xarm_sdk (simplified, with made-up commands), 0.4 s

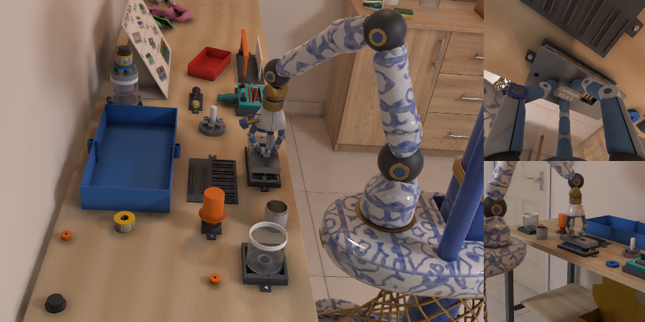R 373 -203 76, 1 -1 -100, 2 -100 1, 26, tips 0 -21 145, 18 11 145, -18 11 145. Base. Camera 574 1213 994, -8 -83 -56, -100 3 9
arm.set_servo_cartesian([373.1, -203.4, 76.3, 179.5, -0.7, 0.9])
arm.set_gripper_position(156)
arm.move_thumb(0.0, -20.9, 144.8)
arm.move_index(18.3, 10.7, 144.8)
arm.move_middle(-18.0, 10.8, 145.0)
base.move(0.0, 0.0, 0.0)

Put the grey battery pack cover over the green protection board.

arm.set_servo_cartesian([373.3, -203.5, 65.4, 179.4, -0.7, 0.9])
arm.set_gripper_position(68)
arm.move_thumb(0.0, -8.4, 139.1)
arm.move_index(-1.7, 2.7, 134.8)
arm.move_middle(0.9, 2.3, 135.7)
base.move(0.0, 0.1, 0.0)
